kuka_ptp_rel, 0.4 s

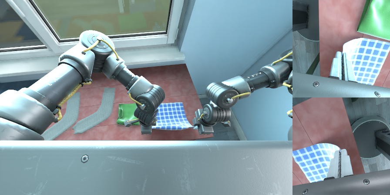R joints 79 38 -126 136 -64 -36 92, 285 -268 908, 0 0 -100, -100 0 0, 3. L joints 80 -11 -119 115 -69 -21 124, 286 -1 907, 0 -1 -100, 100 0 0, 3. Torso joints 872. Base. Head 0 61. Camera 116 0 1549, 48 0 -88, 0 -100 0

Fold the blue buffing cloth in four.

R: PTP_REL {A1 -1.34, A2 0.08, A3 0.69, A4 0.33, A5 -0.95, A6 -1.04, A7 0.61}
R: GRIP(0.0)
L: PTP_REL {A1 -0.52, A2 -0.46, A3 -0.38, A4 0.09, A5 -0.08, A6 -0.57, A7 0.63}
L: GRIP(0.4)
SET_torso({t1 0.9})
